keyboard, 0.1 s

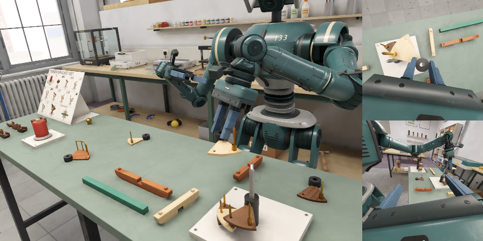R 31 223 1048, 61 7 -79, -72 -36 -60, 110. L 75 268 613, -38 91 -16, -42 -2 91, 32. Base. Camera 498, -3 35 94, 100 8 0

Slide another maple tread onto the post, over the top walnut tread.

L> x11 B -2 12 0.4
